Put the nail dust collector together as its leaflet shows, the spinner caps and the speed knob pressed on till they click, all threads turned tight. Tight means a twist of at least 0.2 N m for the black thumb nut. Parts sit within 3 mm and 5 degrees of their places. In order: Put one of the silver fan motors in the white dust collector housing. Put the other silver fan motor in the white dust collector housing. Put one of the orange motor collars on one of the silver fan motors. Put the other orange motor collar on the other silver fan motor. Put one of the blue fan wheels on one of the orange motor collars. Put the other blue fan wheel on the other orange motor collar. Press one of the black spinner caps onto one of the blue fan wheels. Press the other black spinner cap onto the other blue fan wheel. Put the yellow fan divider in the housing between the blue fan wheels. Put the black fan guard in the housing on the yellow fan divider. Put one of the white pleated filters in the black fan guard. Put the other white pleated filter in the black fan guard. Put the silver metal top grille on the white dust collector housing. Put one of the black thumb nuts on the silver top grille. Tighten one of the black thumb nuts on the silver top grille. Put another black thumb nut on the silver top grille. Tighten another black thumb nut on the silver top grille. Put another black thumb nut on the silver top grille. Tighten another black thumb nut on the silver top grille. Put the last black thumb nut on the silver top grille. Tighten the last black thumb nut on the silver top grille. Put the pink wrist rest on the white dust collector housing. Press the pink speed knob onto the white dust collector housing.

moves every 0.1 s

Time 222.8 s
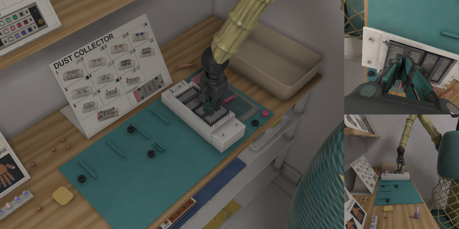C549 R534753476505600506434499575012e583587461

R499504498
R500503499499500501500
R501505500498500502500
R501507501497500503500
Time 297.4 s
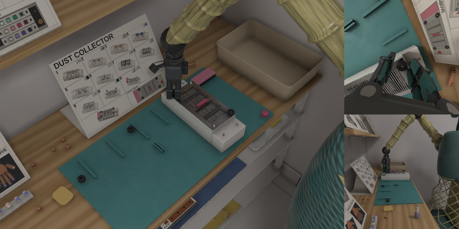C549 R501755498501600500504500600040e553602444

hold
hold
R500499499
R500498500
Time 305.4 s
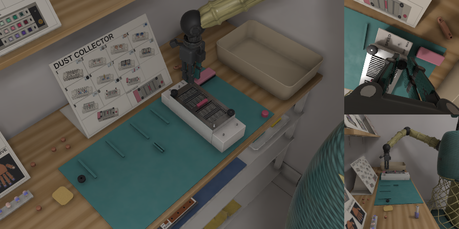C549 R516749512501600500567500575023e625638519

R500501500
R501503500
R501504500
R500505499
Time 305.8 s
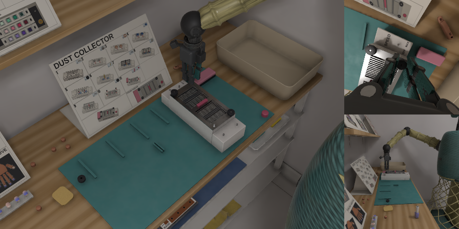C549 R517750512500600500567500575023e624639519

R500506499
R500506500
R500506500
R500505500
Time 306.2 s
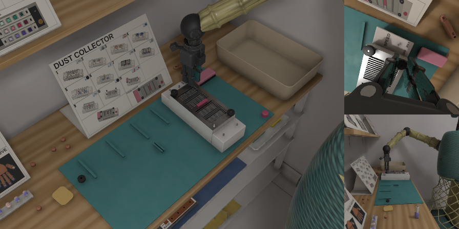C549 R517753512501600499567500575023e624640519

R500503500
hold
hold
R500502500500521500500e499498499
R500502500500543500500
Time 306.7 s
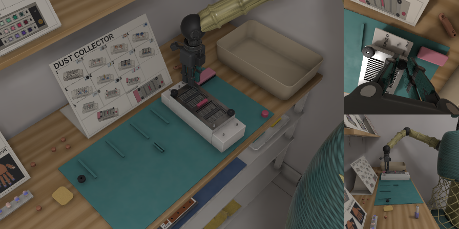C549 R517753512500600499575500566023e623640519

R499502500500552500500e492488494
R499502499500553500500e486477488
R499502500500553500500e481470483
R499502500500554499500
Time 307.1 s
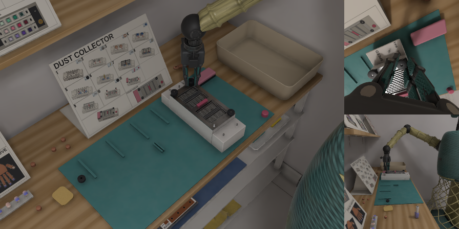C549 R517753512500600499600500495023e618630514

R499502500500555499500
R499502500501554499500e484480486
R499502500501555499500
R499502500500556500500
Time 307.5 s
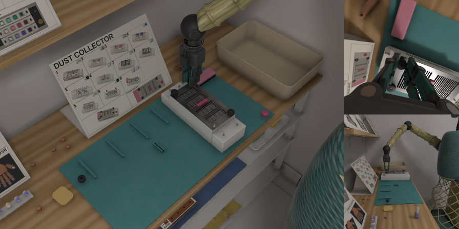C549 R517753512500600500564499424023e611621508

R499502500500557500500e480480482
R499501500500558500500
R499501500500559500500
R499501500500560499500e473479474
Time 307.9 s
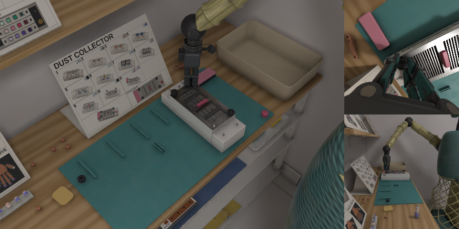C549 R517753512500600499484499401022e603612499

R499501500501561499500
R499501500501560499504e471482471
R499501500501560500500
R499501500501560500500
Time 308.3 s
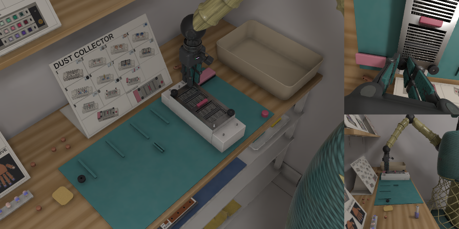C549 R517753512500600499413500451022e591604487

R499501500500560500500
R499501500500560499500e469491468
R499501500501560499500
R499501500501560499500
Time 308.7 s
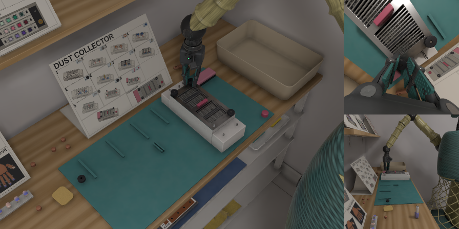C549 R517753512500600499408501538022e579600473

R499501500501560499500e470497468
R499501500501560500500
R500501500500559500500
R500501499500560500500
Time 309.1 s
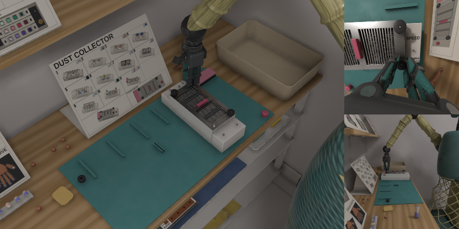C549 R517754512500600499472501596022e567599460

R499501499501560499500e468506465
R499501499500560499500
R499501499500557499500
R499501499500537499500
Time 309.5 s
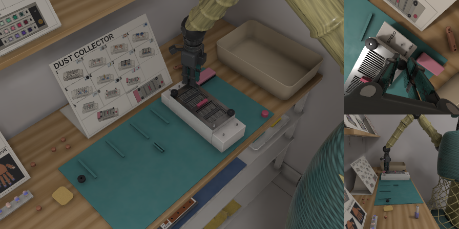C549 R517754512500600499557501582022e554602446

R499501499501514499500
hold
hold
R500501499500475500510
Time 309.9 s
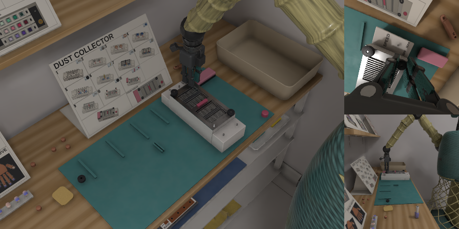C549 R517754512501600500567500574021e552603443

R500501499500450500500e526490530
R500501499499440500500
R500499501499439500500
R500499500500440500500
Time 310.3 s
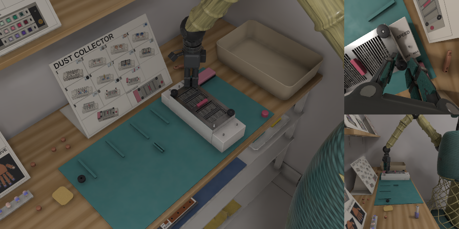C549 R517754512501600500491501600032e563600456

R500499499500441501500
R500500500499440501500e532499535
R500500501500440500500
R500500500500441500500e530504532
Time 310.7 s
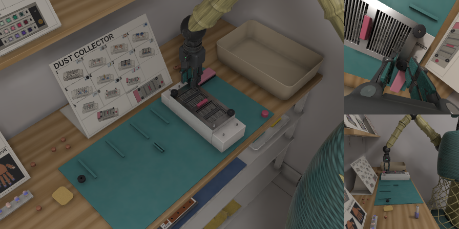C549 R517754512500600500416500555032e575599469

R499499499500441500500
R500499500500441500500
R501500500500441500500e531512533
R500501500500441500500
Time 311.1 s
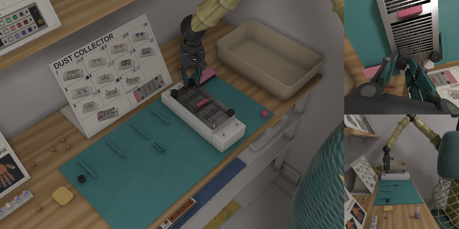C549 R517754512500600500405500469032e588603483

R500501500500441500500
R500500500500441500500e529518531
R500499499500440500500
R500500500500441500500
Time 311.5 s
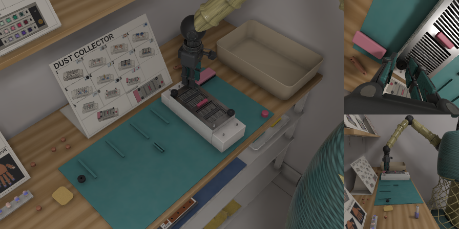C549 R517754512500600500465500406032e600610496

R500500500500441500500e525523526
R500500499500442500500
R500500500500443500500
R500501499500444500500e518523518
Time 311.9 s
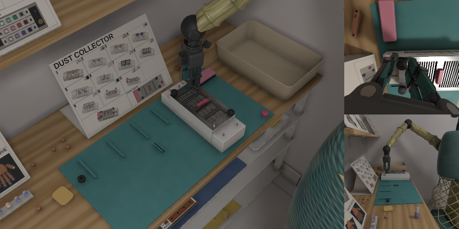C549 R517754512500600500549500413032e610619506

R499500499500445500500
R500500500500446500500e515521515
R500499500500446500500
R500501499500447500500e515524515
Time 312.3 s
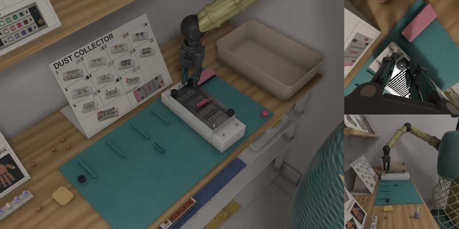C549 R517754512500600500594500467032e616628513

R499500499500448500500e515526515
R500500500500448500500
R500500500500448500500e509516508
R500500499500450500500
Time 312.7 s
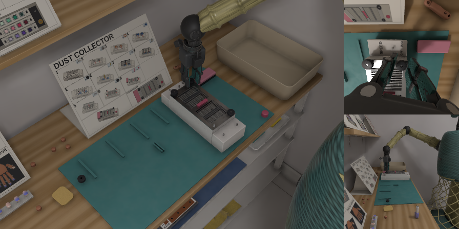C549 R517754512500600500585500553032e622637518

R500500499500468500500
R500500500500488500500
hold
hold
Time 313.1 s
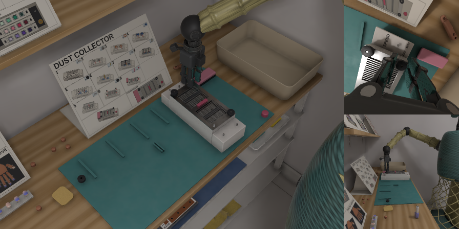C549 R517754512500600500566500575032e623639518

R500499499500522500483e498497498
R500499499500544500500
R499500499500552500500e487477488
R499499500500552500500e482470484
